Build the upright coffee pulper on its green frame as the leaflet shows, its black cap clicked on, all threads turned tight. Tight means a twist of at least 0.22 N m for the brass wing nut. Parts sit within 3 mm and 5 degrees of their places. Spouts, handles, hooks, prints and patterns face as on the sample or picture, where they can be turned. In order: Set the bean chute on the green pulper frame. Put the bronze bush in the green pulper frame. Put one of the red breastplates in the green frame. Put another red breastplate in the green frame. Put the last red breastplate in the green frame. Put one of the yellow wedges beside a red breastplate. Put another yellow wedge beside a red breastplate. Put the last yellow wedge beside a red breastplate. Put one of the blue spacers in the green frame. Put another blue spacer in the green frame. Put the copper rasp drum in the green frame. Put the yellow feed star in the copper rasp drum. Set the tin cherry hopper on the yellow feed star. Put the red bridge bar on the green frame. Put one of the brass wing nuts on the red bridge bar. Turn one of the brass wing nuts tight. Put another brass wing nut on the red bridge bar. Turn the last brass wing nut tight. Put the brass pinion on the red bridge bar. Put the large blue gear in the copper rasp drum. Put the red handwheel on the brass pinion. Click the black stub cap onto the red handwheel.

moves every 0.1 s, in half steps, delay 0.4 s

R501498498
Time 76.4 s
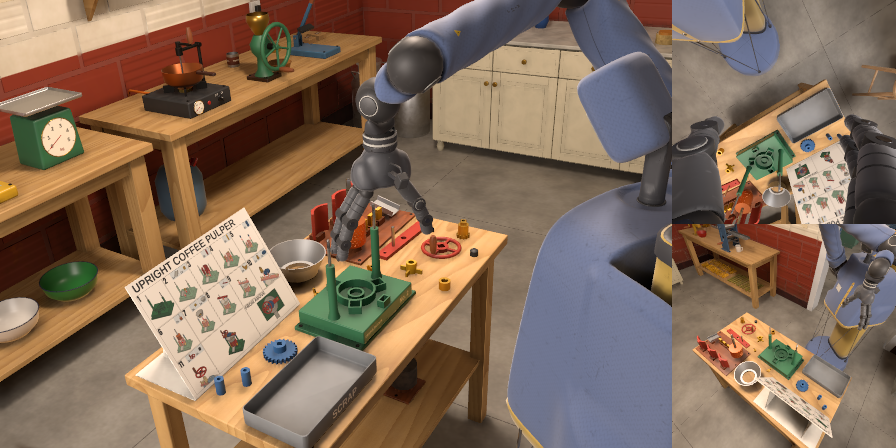C528 R517661529500600500408500462152t500408677i515590678m485590678e612559588

hold
R503498499 B500500501
R504498500500502500500 B501500503
R505500502 B502500505
R505500504500502500500 B502500506
R507498505500502500500 B502500507
R509498504500504500500 B503500508
R511498505500504500500 B504501510
R509498509500504500500 B504501512
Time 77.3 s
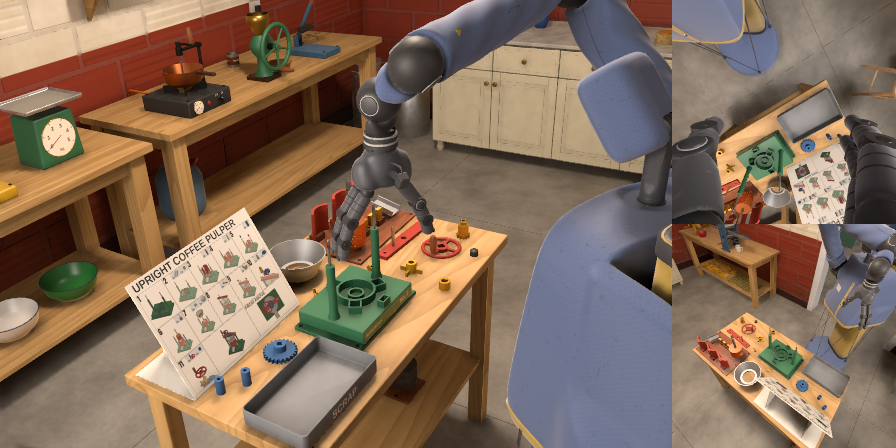C528 R517661529500600499407500462152t500408677i515590678m485590678e611559589

R511498509500506500500 B504500513
R513498510500506500500 B505500514
R517498512502506501500 B506501515
R517498512502506501500 B506501516
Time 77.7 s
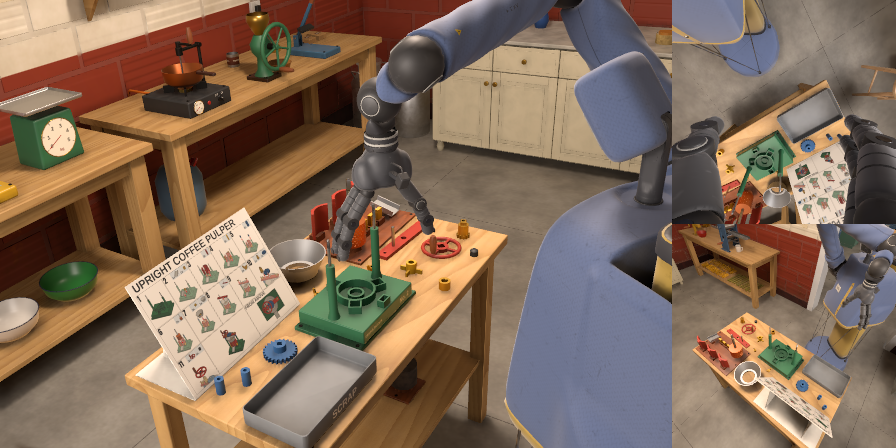C528 R518661529500600499407500462152t500408677i515590678m485590678e610560592

R515500511501506498500 B506500517
R517498512501506498500 B506500519
R518498514500508500500 B507501520
R520498515500508500500 B507501520
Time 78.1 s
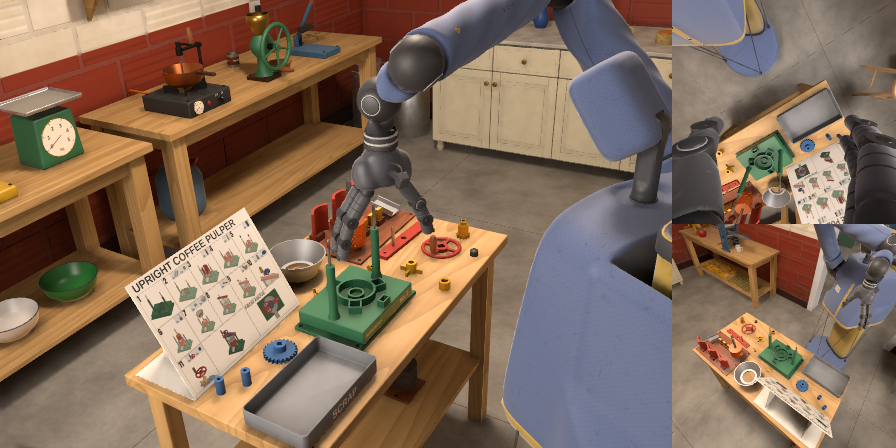C528 R517661529500600499407500462152t500408677i515590678m485590678e607560596

R519500517500508500500e520502520 B508501521
R521500518500510500500e522500520 B508500522
R522498519500510500500 B508501523
R523498517501508498500 B508501524
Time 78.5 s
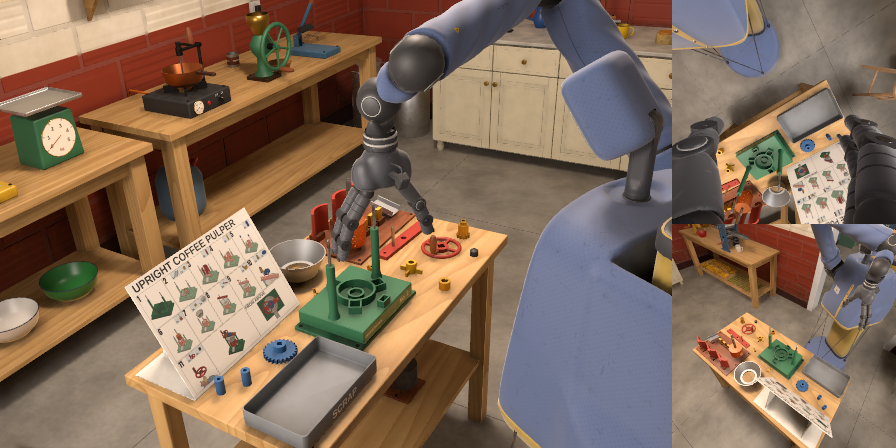C528 R517661529500600500408500462152t500408677i515590678m485590678e602560600

R523498517501508498500 B508501524
R522498519500510500500 B509500524
R524498519500510500500 B509501525
R524500519500510500500 B509501525
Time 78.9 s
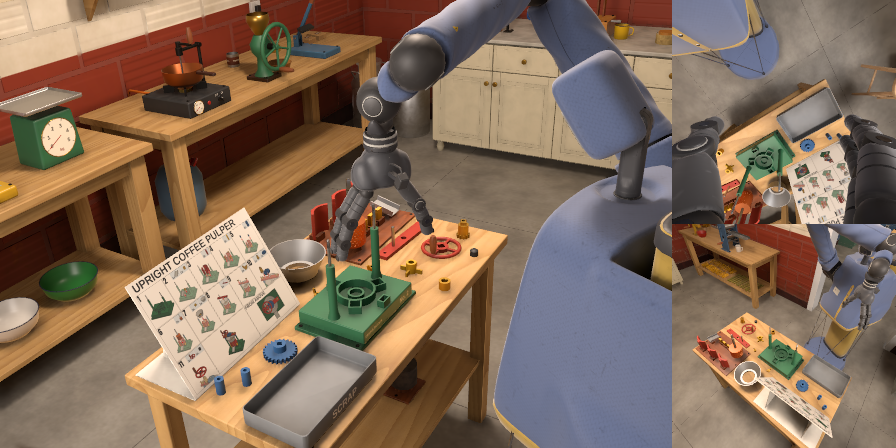C528 R517661529500600499407500462152t500408677i515590678m485590678e598561606

R522500519501510498500 B509501526
R522498519501510498500 B509501526
R524498519500510500500 B509501526
R524498519500510500500 B509501525
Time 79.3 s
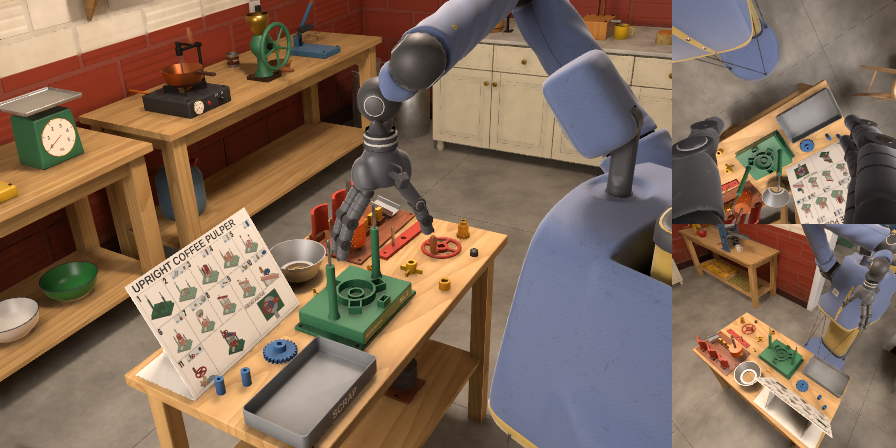C528 R517661529500600499408500462152t500408677i515590678m485590678e591562612

R524500519501510498500e523502523 B509501525
R522498519501510498500 B509501526
R523498517500510500500 B509501526
R523498517500510500500 B508501525
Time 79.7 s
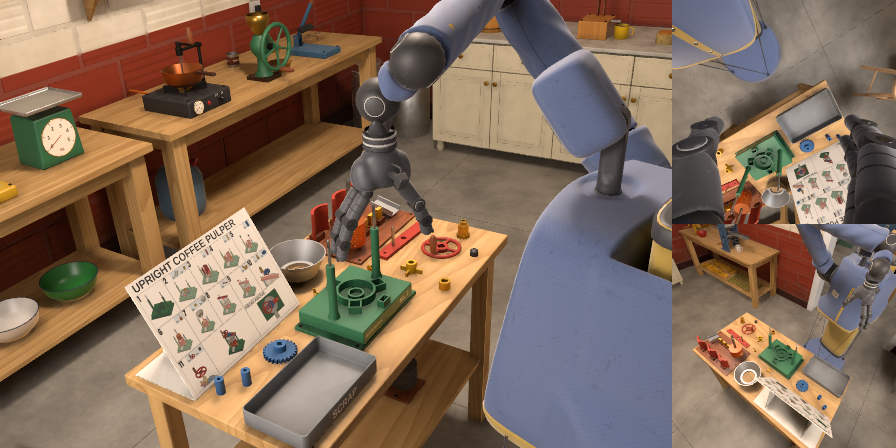C528 R517661529500600499408500462152t500408677i515590678m485590678e583563618

R522498519500510500500 B508500524
R523498517501508498500 B508500523
R522500519501508498500 B508501523
R519500517500508500500 B508501523
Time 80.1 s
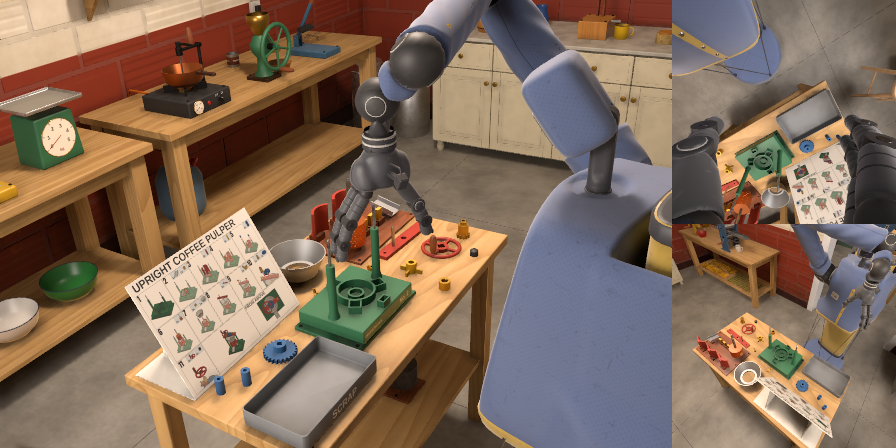C528 R517661529500600499408500461152t500408677i515590678m485590678e576563622

R518500514500508500500 B508501522
R520498515500508500500 B508501521
R520498513501508498500e518498519 B507501520
R520498513503508499500e517498516 B507500520
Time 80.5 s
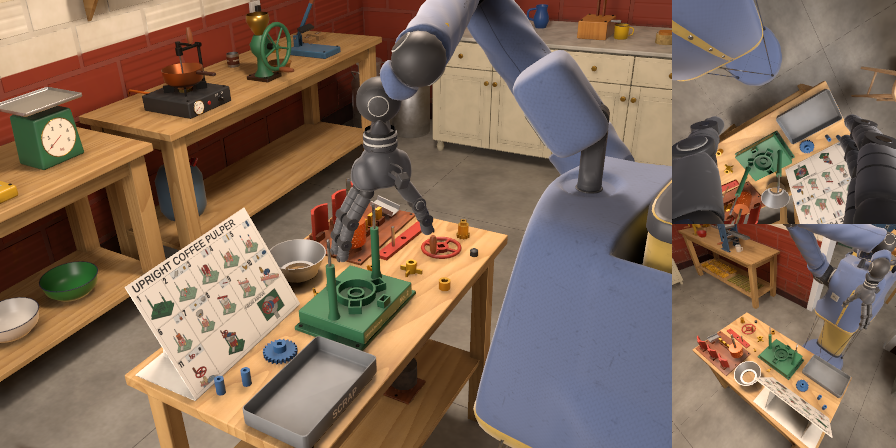C528 R517661529500600499408500461152t500408677i515590678m485590678e568564627

R519498513502508501500e514502517 B506500519
R517498512500506500500e513506521 B506500517
R515498511500506500500 B506501516
R513500510501506498500 B506501515
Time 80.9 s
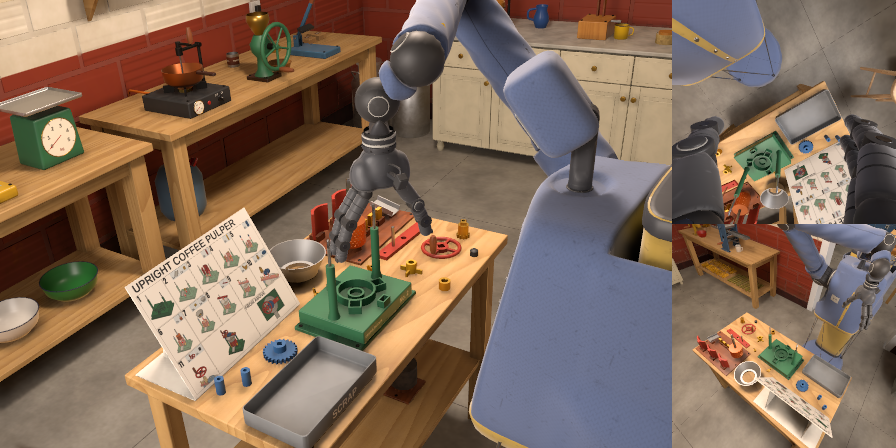C528 R517661529500600499408500461152t500408677i515590678m485590678e561565630

R512500507501506498500 B505501514
R512498507500504500500 B504500513
R512498507500504500500 B504500511
R513498506500504500500 B503500510
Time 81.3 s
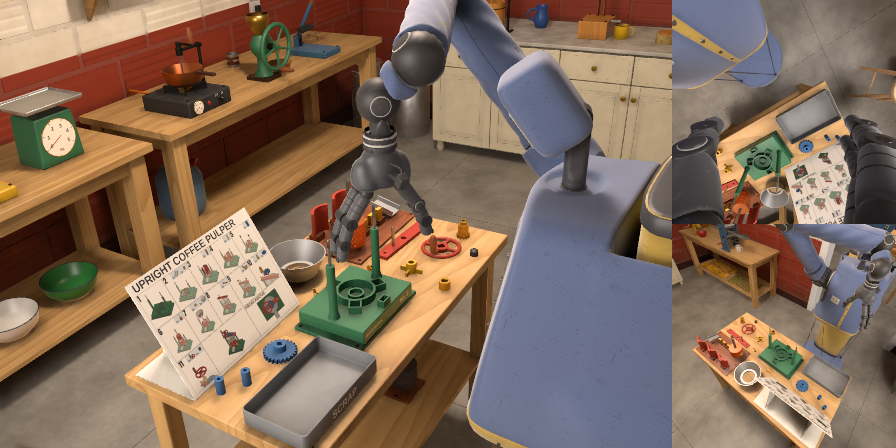C528 R517661528500600500408500461152t500408677i515590678m485590678e555565632

R507498503 B503500508
R506498501500502500500 B502500507
R505498502 B502500506
R504498500500502500500 B501500504
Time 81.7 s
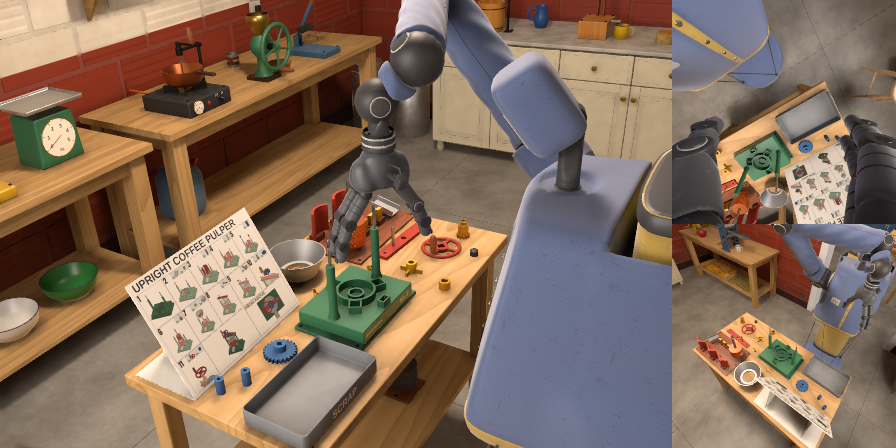C528 R516661528500600500408500461152t500408677i515590678m485590678e550566634

R503498499 B501500503
hold
hold
hold
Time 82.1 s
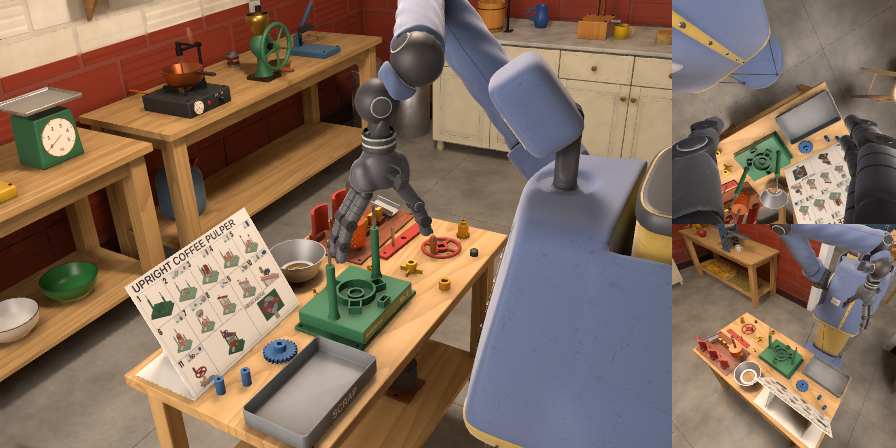C528 R517661528500600499408500460152t500408677i515590678m485590678e547566635

hold
hold
R502500496e496500505
Re490496507
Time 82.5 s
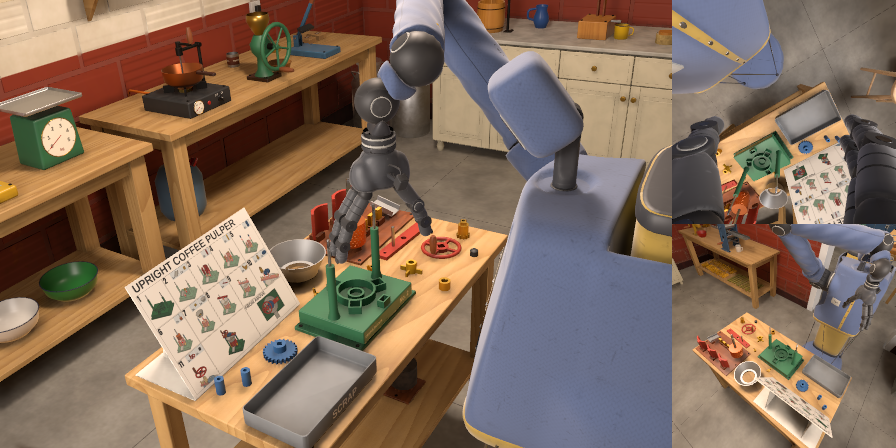C528 R516661528500600499408500460152t500408677i515590678m485590678e547566635

Re486492507
Re484488506
R501500498e482486505
Re480484506
Re478484506
R502500496e476482505
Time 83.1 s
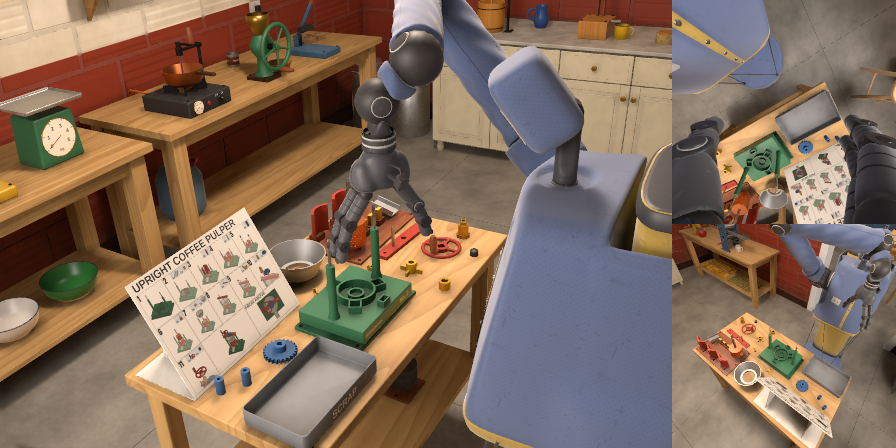C528 R517661528500600499408500460152t500408677i515590678m485590678e545565635

Re476482505
Re476482505
Re476482505
Re476482505
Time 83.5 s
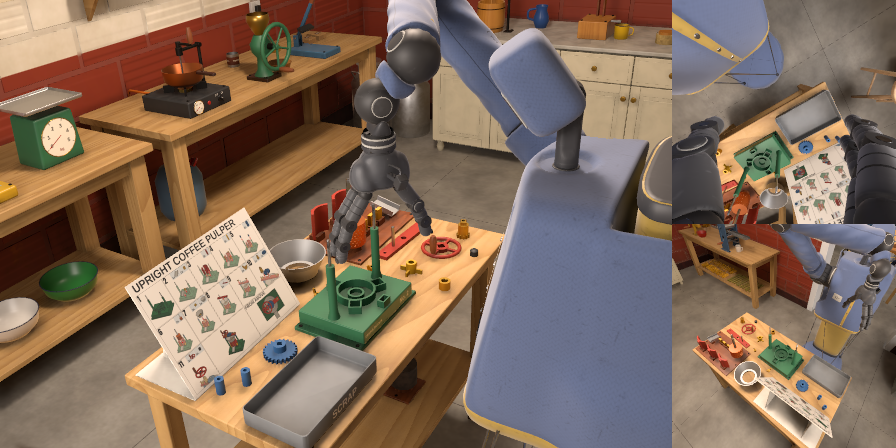C528 R516661528500600499408500460152t500408677i515590678m485590678e541561635

Re479484504
Re481486505
Re483488503
R502496496e486490502
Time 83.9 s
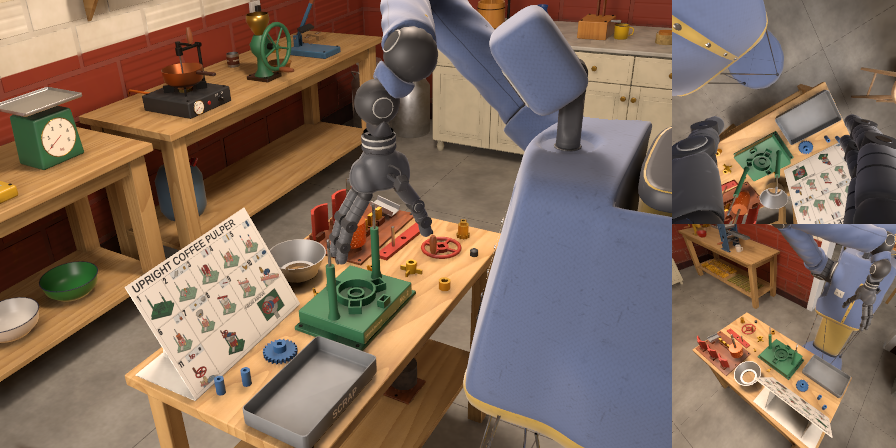C528 R517661528500600499408500460152t500408677i515590678m485590678e536557635

Re489492504
hold
hold
hold
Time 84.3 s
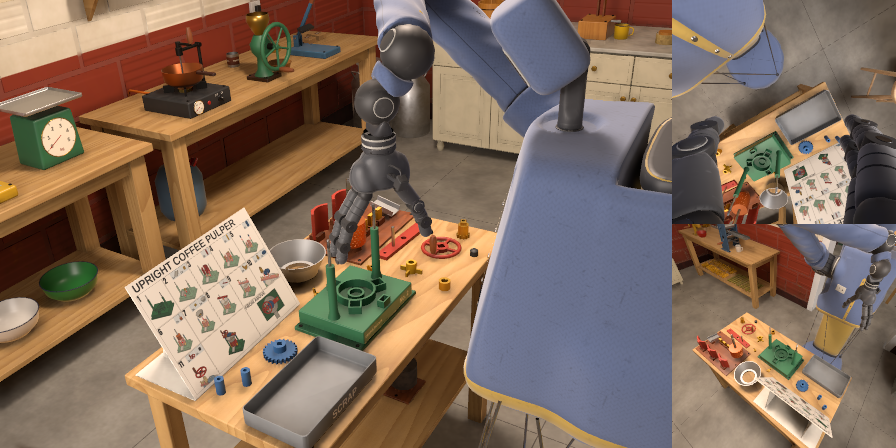C528 R517661528500600499408500460152t500408677i515590678m485590678e531553635

hold
hold
R500480509500484500500t500503500i500497500m500497500
R499466526500468500500t500512500i500489500m500489500e542480534
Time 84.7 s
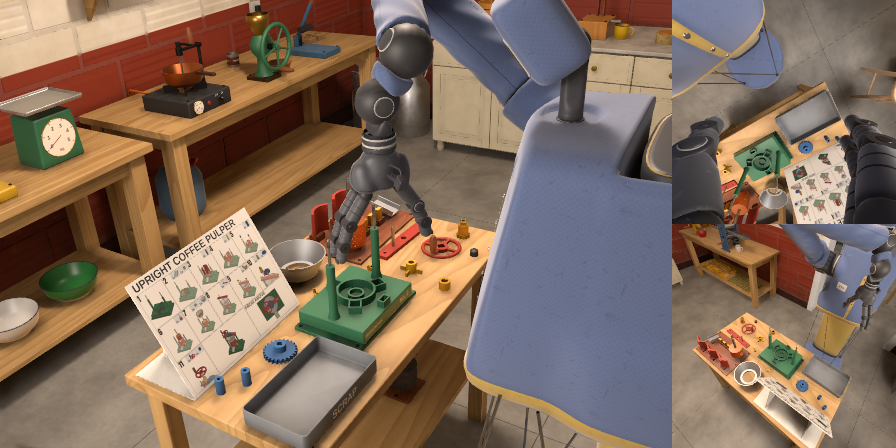C528 R517661528500600499408500460152t500408677i515590678m485590678e529552635

R501466557500466500500i500488500m500488500e582458552
R503478582502472501500t500510499i500489499m500489499e595468568
R504492600502484501500t500508499i500490499m500490499e587500584
R501504606500494500500t500507500i500489500m500489500e575526592
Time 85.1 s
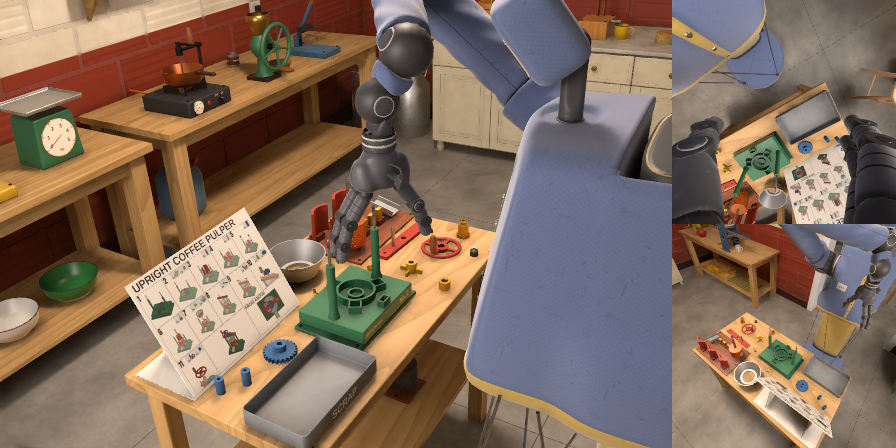C528 R517660529500600499410500457152t500409677i515590678m485590678e531551636

R499510607t500506500i500488500m500488500e578528587
R501516607t500506500i500488500m500488500e596506569
R501518606t500507500i500488500m500488500e597506563
R503516602t500508500i500488500m500488500e583524565
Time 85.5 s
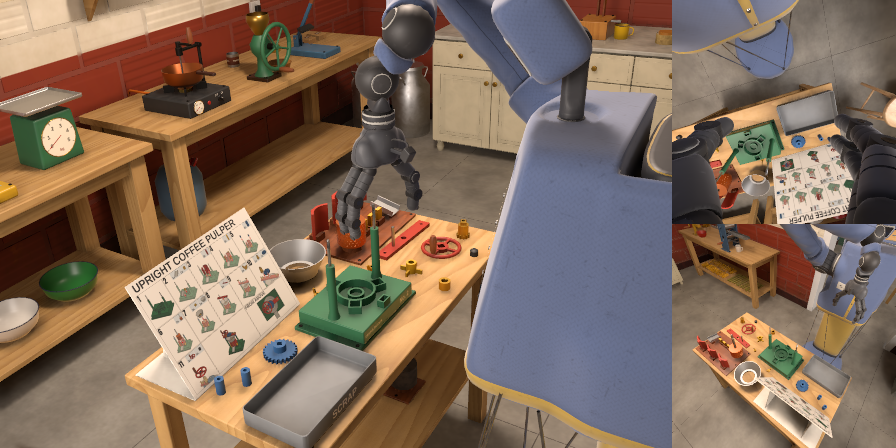C528 R517656545500600499420500440130t500422677i515575678m485575678e548546649

R501520606t500508500i500488500m500488500e585524560
R502524608t500509500i500488500m500488500e590514549
R501522607t500509500i500489500m500489500e586516542
R501520606t500510500i500495500m500495500e588508532
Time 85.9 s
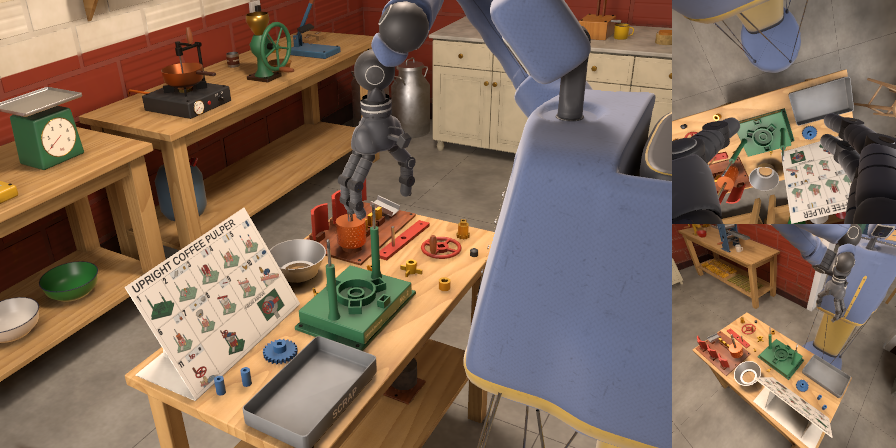C528 R518659568501600498421499439107t500431677i515561678m485561678e567550665

R501522606t500510500i500496500m500496500e581516534
R502520604t500510500e569532537
R501522606t500503500i500496500m500496500e567528532
R500522609t500515498i500486498m500486498e570516520
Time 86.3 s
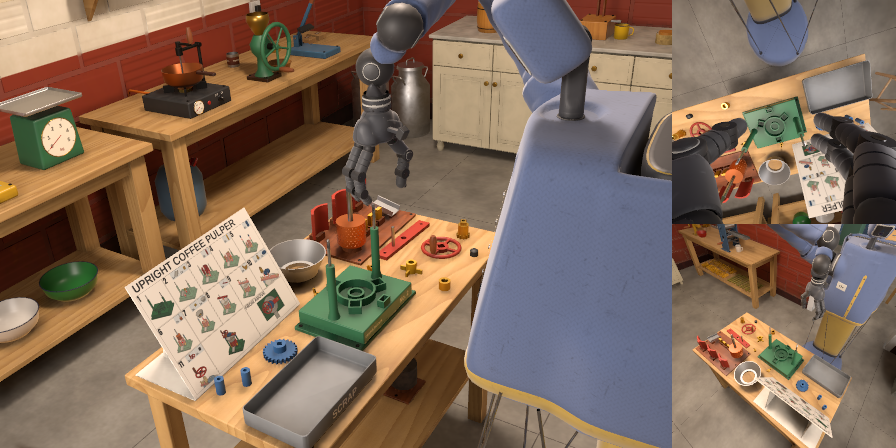C528 R518663588501600498421499439087t500439677i515548678m485548678e585554676

R501520607t500501500i500499500m500499500e563522521
R501520606t500515498i500492499m500492499e553538528
R501522607504496500500t500498501i500507501m500507501e548544530
R501522607504494500500e543544528
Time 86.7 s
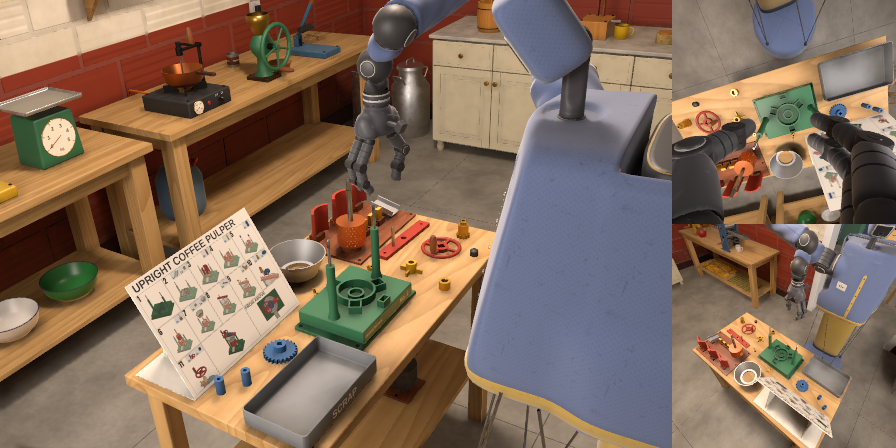C528 R519669614501600498421499439069t500451677i515543678m485543678e601559683

R501522607504492502500e542542523
R501520607504492502500
R501520606504492500500
R501520606504492500500e526534516
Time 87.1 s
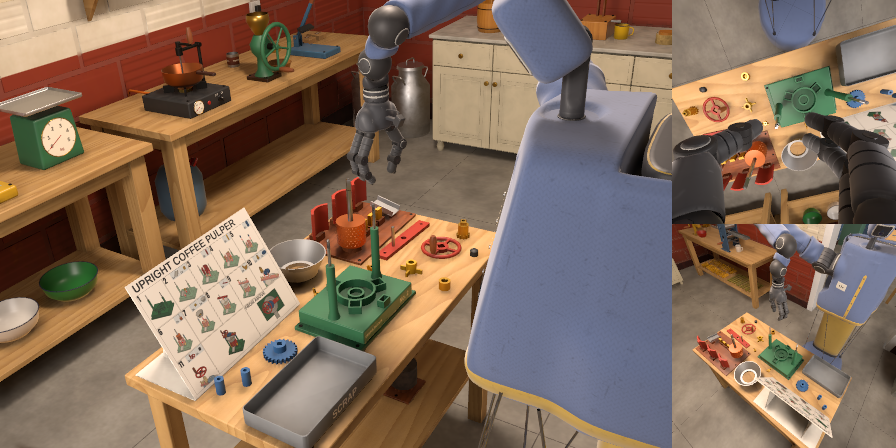C528 R520674637501600498421499438052t500462676i515536677m485536677e614565688

R501522607504492500500e525530513
R499520607504492502500e521528512
R501520607504492502500e517528512
R501518607504492500500e510526511
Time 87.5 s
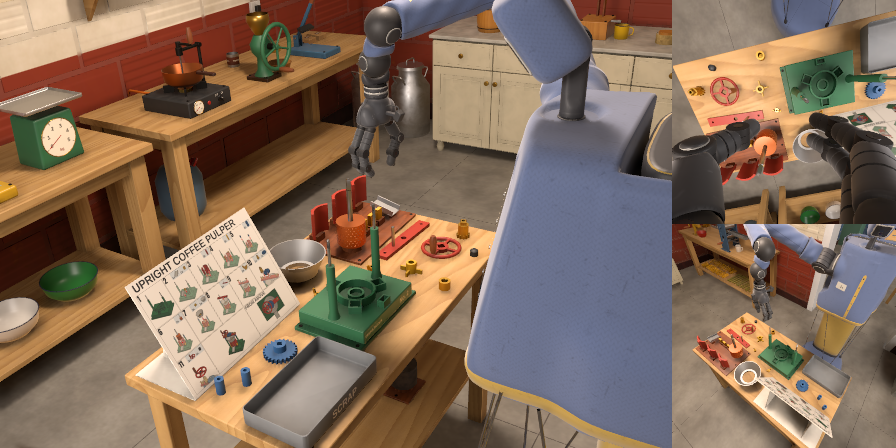C528 R520679660500600498425499434063t500456677i515542678m485542678e622574692

R501520607504492500500e504524511
R500520609504492500500
R501520607504494500500
R500520609504494502500
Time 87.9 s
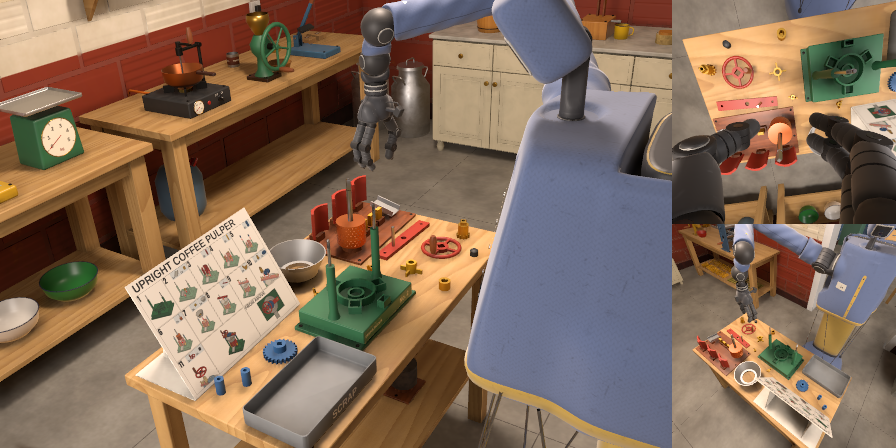C528 R521685683500600498430499429064t500456677i515542678m485542678e627580694

R499520607504492502500
R500522605504492500500
R500526605504494500500
R500532603504494502500
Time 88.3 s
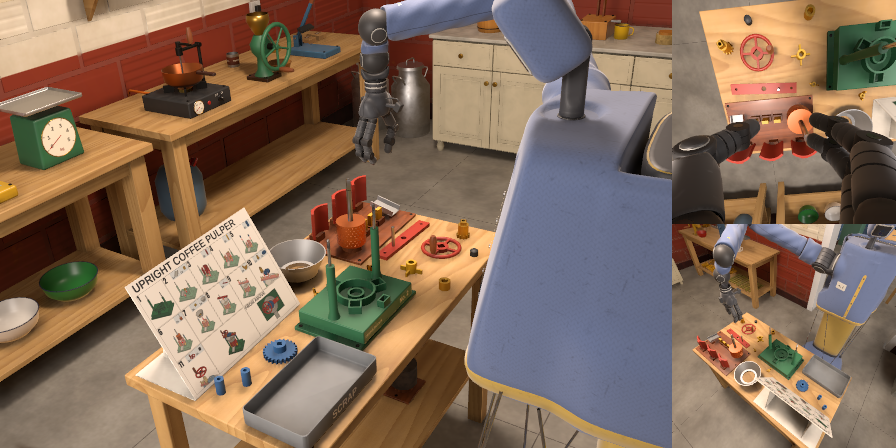C528 R522690705501600498434499425064t500456677i515542678m485542678e628584696

R501538601504494502500e462518507
R498546598504494502500e454518506
R497556591504494500500
R499568582504494500500
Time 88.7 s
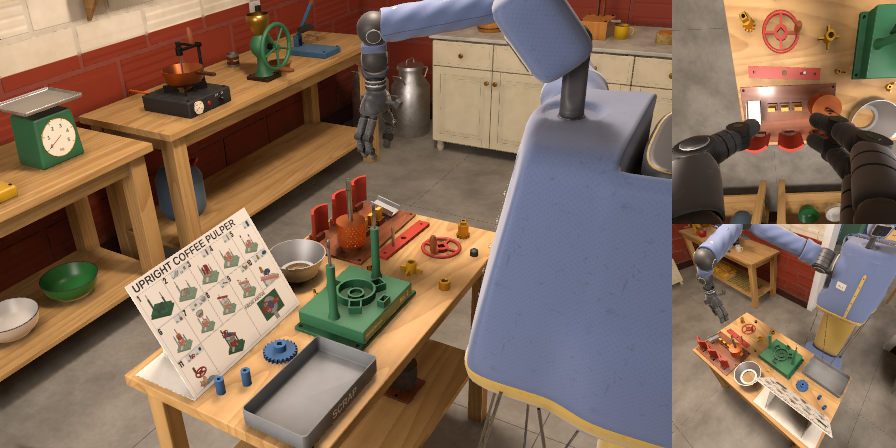C528 R522696728500600499438499422064t500456677i515542678m485542678e624588698

R498578565504494502500
R499586548504494502500
R499584526e472560514
R498572510502498501500e485570515
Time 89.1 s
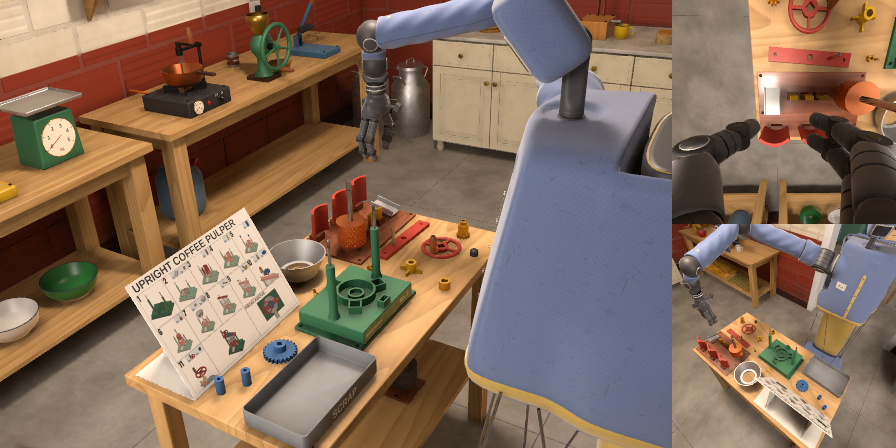C528 R523707749500600499442499419064t500456677i515542678m485542678e617592700

R498554499502498501500e496566514
R499538497e498554510
R498518495e495538507
R500508496e494526504
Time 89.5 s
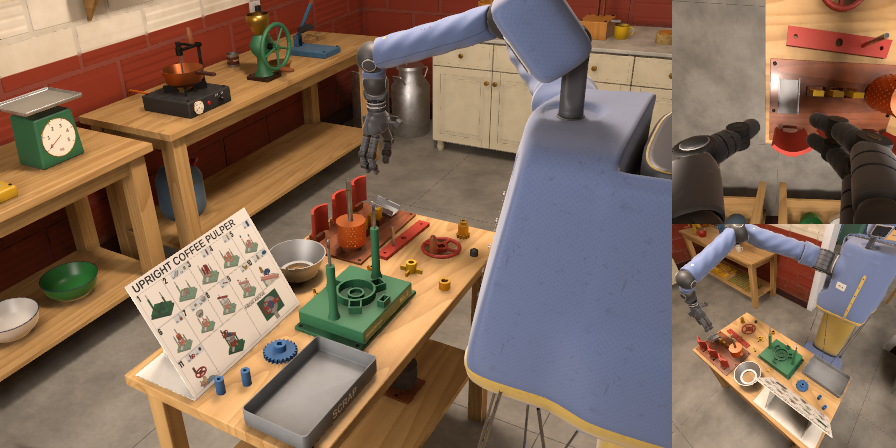C528 R523723760500600499445499417064t500456677i515542678m485542678e610602702

Re495518502
hold
hold
hold
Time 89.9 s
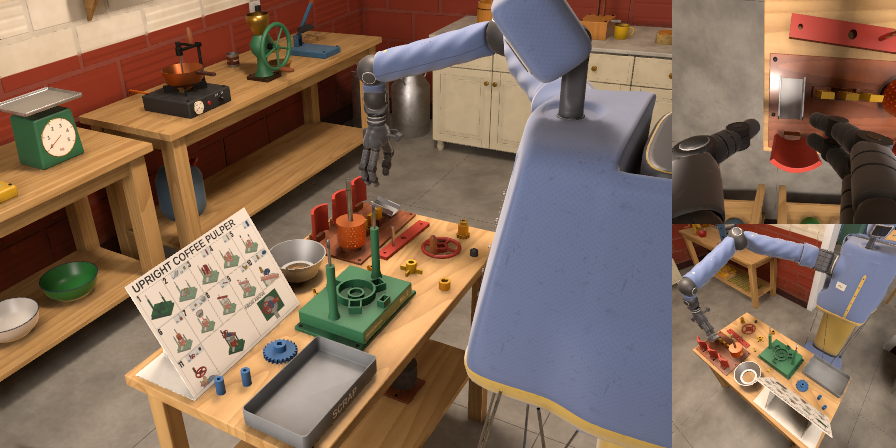C528 R523734760500600500446500416064t500456677i515542678m485542678e611612704

hold
hold
R500492496
R501492494
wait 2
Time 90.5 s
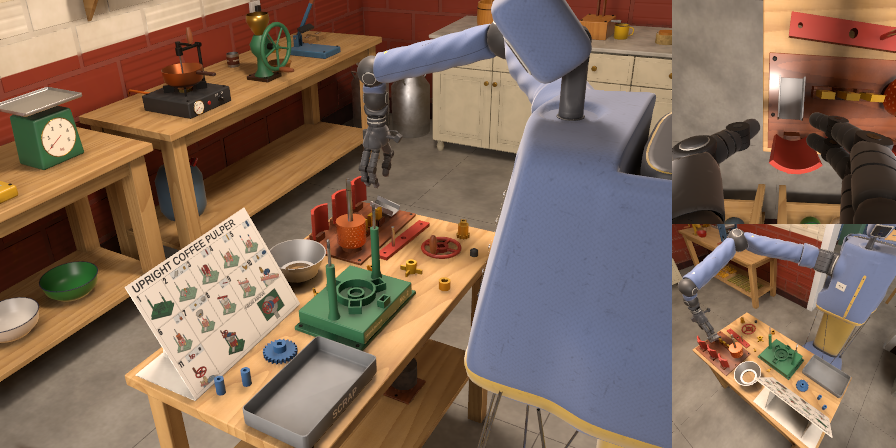C528 R523735760500600500446500416064t500456677i515542678m485542678e611613704

R500496496
R498508490
R496520485
R495534482500498500500e488528503
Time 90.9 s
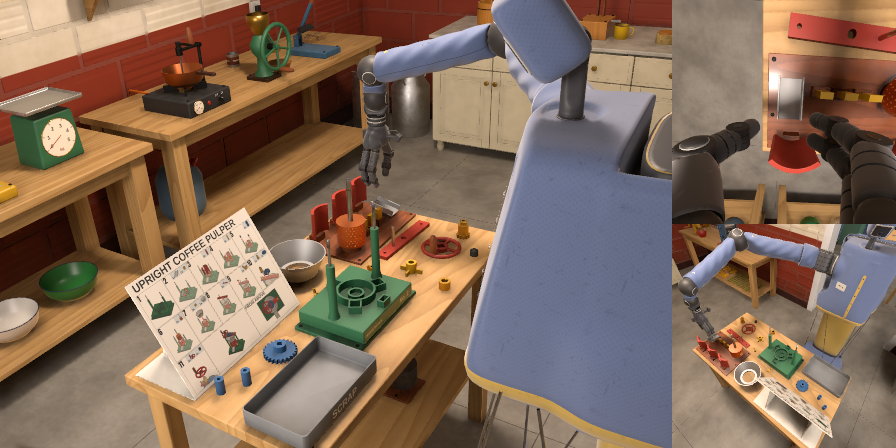C528 R523734760500600500446500416064t500456677i515542678m485542678e611613704

R497540483e493544506
R499544488
R501546494
R499542497
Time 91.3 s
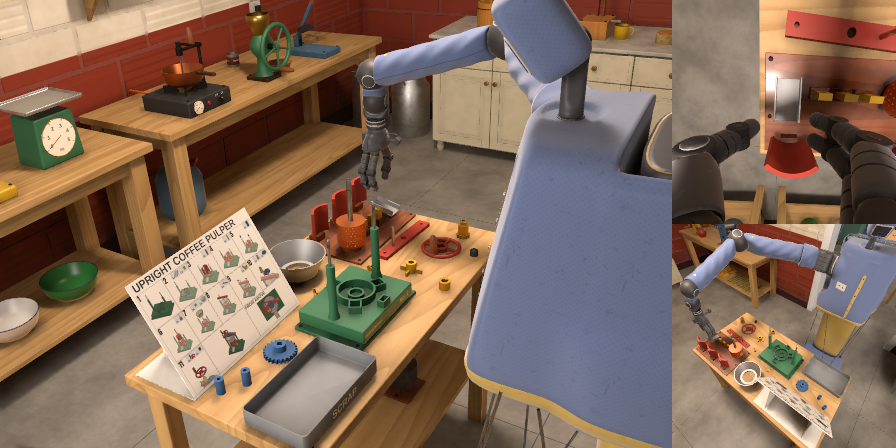C528 R522737758500600500446500416064t500456677i515542678m485542678e611614705

R502536496t500505500i500496500m500496500
R501528498t500512500i500488500m500488500
R502522496t500512500i500488500m500488500
R502514496t500501500i500499500m500499500e493526501
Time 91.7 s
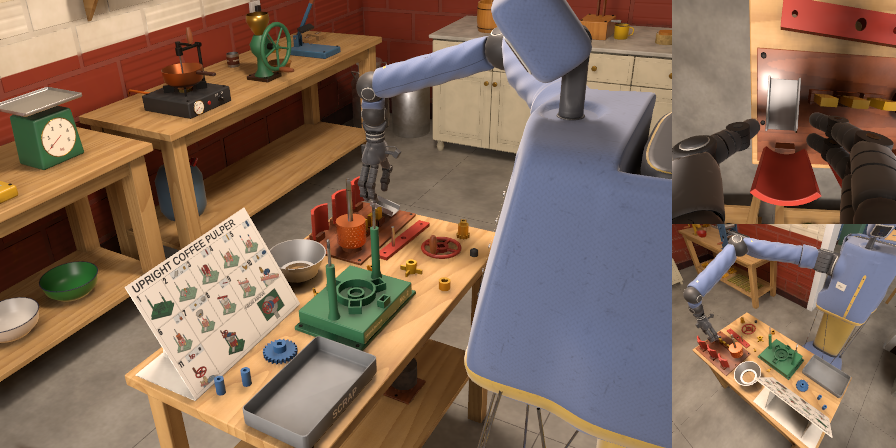C528 R521747757500600500446500416064t500456677i515542678m485542678e610621705

R502506496t500507497i500497498m500497498e497526501
Rt500522492i500487496m500487496e496520500
Rt500536485i500474491m500475491
Rt500535485i500474492m500474492
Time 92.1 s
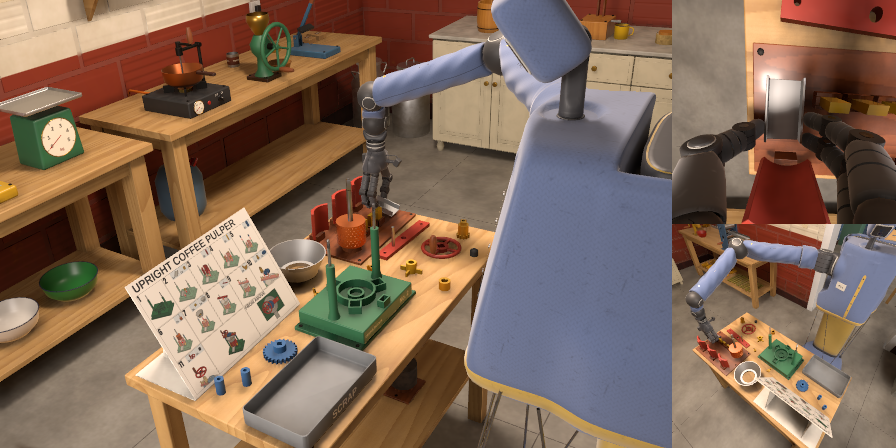C528 R521754757500600500446500416047t500464677i515533678m485533678e609625706

Rt500537485i500471491m500471491
hold
hold
R498490495t500537485
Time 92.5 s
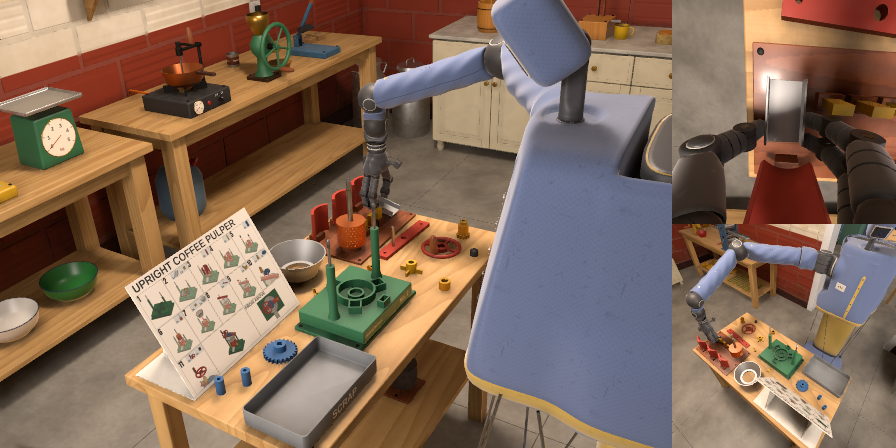C528 R522755757500600500446500416044t500467675i515533677m485533677e610627706

R498484495
R497476497
R498470495
R500470496
R500472496
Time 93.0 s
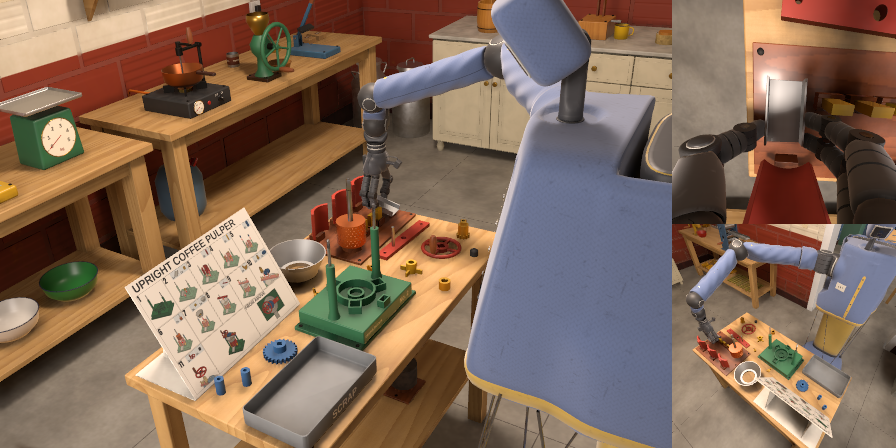C528 R522755757500600500446500416043t500467675i515533677m485533677e610627706

R499480497
hold
hold
hold
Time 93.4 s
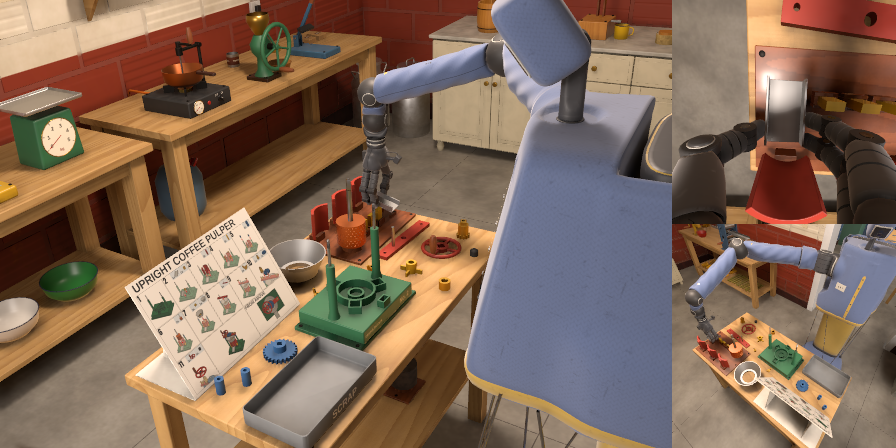C528 R521750756500600500446500416043t500467675i515533677m485533677e611626706

R501494498
hold
hold
R503494499
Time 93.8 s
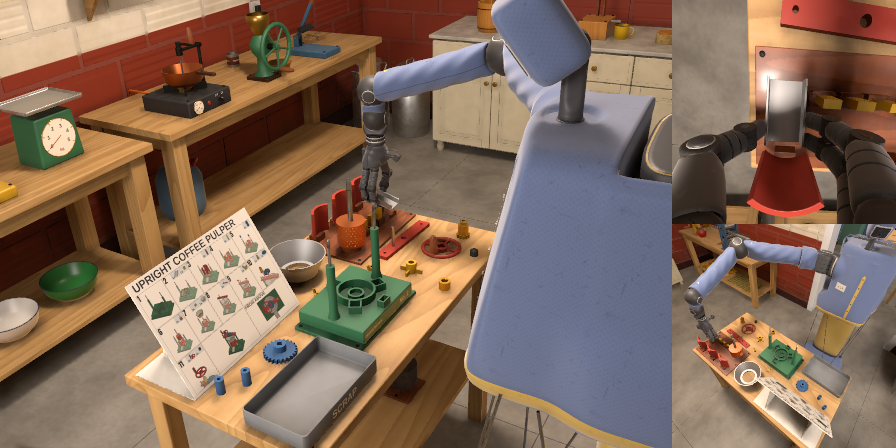C528 R521749757500600500446500416043t500467675i515533677m485533677e611625706

hold
hold
hold
R501482494
R505468489
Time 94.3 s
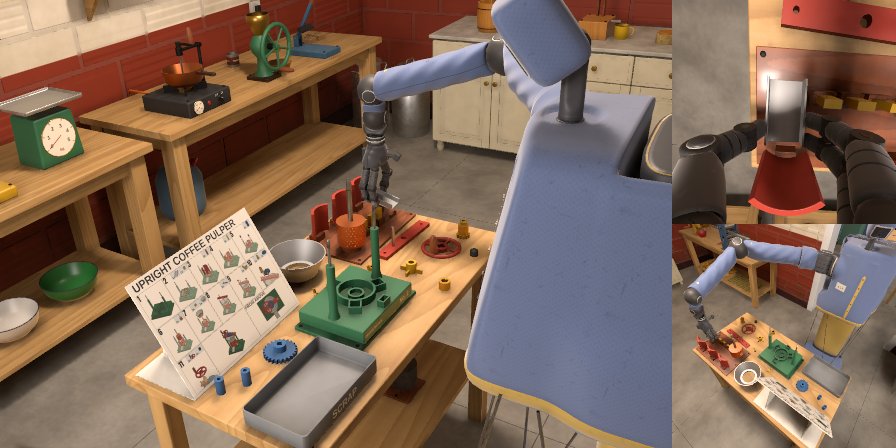C528 R521749757500600500446500416043t500467675i515533677m485533677e611625706

R515454472t500536485i500470490m500471490
R528450451
R540452430e564488500
R549460414498500499500e571494498
R553468405e576500496
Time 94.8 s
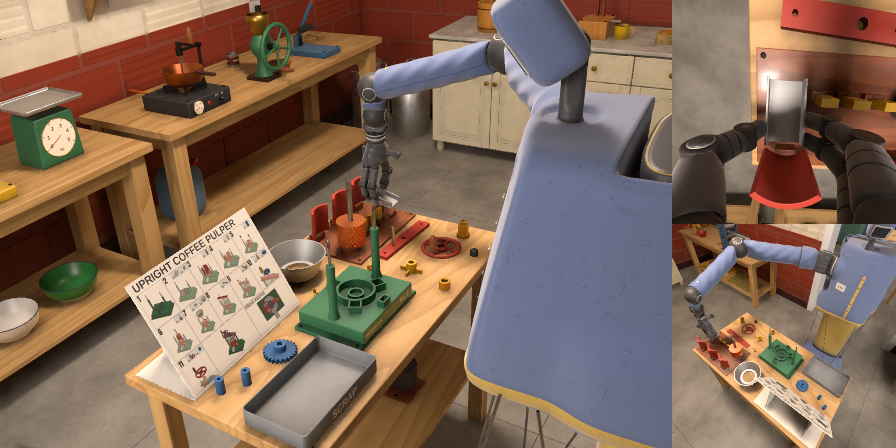C528 R522746756500600500446500416043t500467675i515533677m485533677e613624706

R554476403e572506495
R554482403496500500500e569510493
R554484402
R553486399
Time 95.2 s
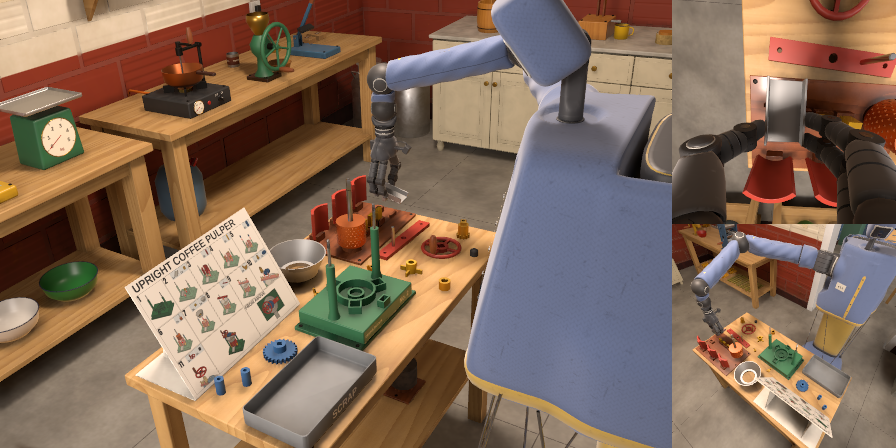C528 R528738746500600500446500416043t500467675i515533677m485533677e627621705

R552486398
R543488397496500498500
R538488394
R529488390e527504494
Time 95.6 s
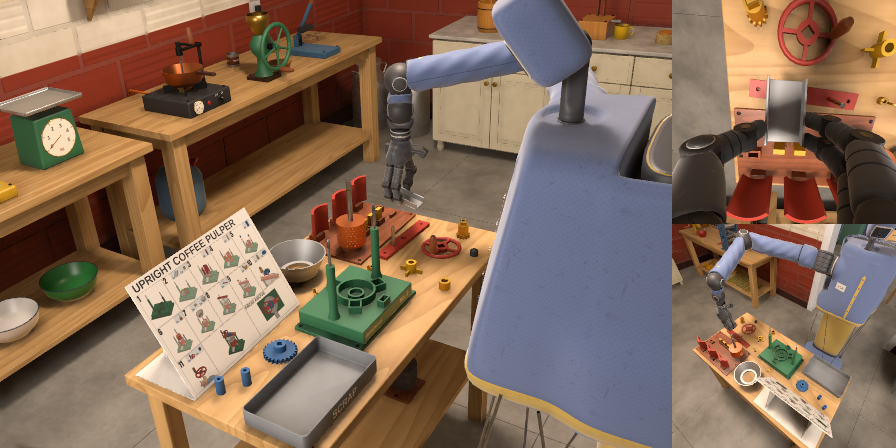C528 R540733723499600500446499416043t500467675i515533677m485533677e644623703

R521488387496500500500e518498495
R511488387
R502488387
R491486387496500498500
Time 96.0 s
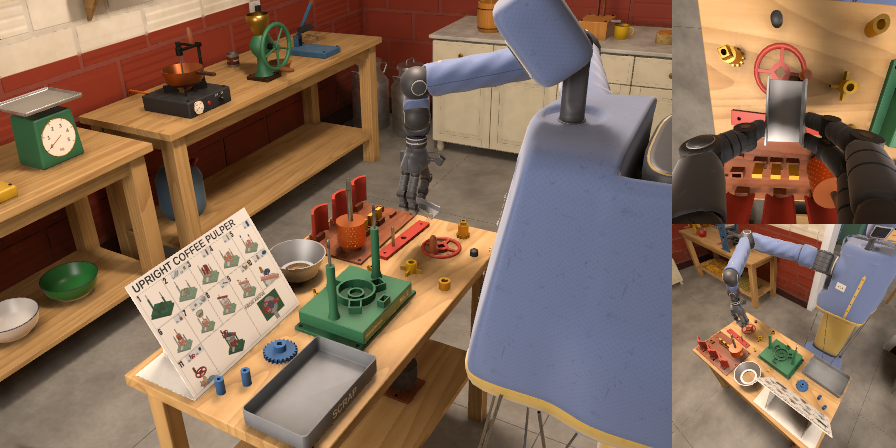C528 R549731702499600499446499416043t500467675i515533677m485533677e655627701

R482486387
R472486389e433474512
R463488392e422470514
R455488395496500500500e409466508
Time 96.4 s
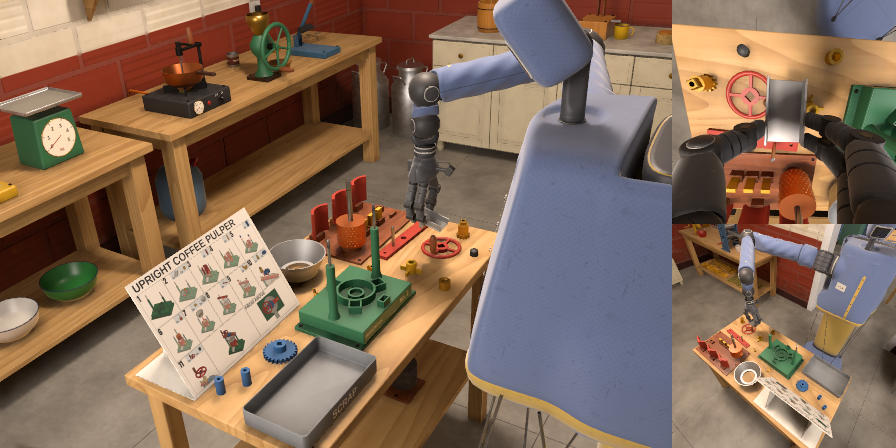C528 R552729682499600499446498416043t500467675i515533677m485533677e656626701

R451490398
R446488400
R443490401
R441494400e379476492
